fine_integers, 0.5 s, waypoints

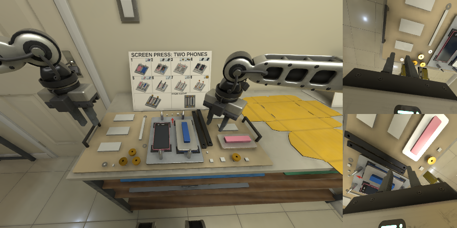R 408 -173 921, 1 1 -100, -70 -71 -1, 38. L 390 254 968, 0 0 -100, 1 -100 0, 28. Base. Camera 124 -3 1229, 75 -2 -66, -3 -100 0
40811,-17263,92133,-28979,11927,-63,3773,39003,25373,96843,31399,138,-25,2758,0,0,0

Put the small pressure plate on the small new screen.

39012,-27076,90147,-22452,21948,27,3773,39005,25372,96871,31416,141,-39,2758,-7,4,-1
